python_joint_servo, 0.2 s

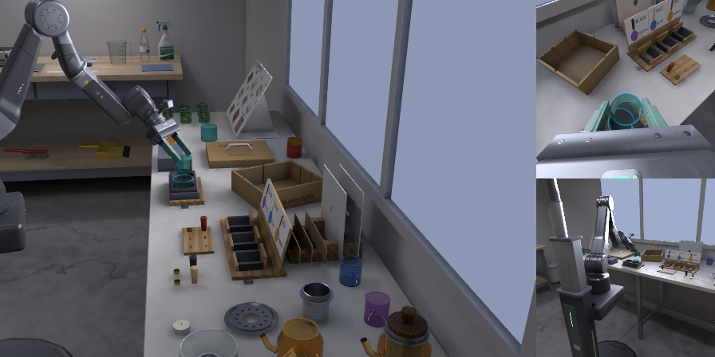R joints -13 41 98 -73 39 -62, 654 -19 158, 50 -51 -71, -71 -70 0, 57. Torso joints 485. Base. Camera 265 -1734 784, 34 86 -37, 93 -36 2
arm.servo_j([-0.228, 0.721, 1.709, -1.283, 0.683, -1.083])
arm.gripper.move(0.057)
torso.move(0.485)
base.move(0.000, 0.000, 0.000)

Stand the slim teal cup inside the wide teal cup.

arm.servo_j([-0.264, 0.759, 1.695, -1.294, 0.694, -1.039])
arm.gripper.move(0.054)
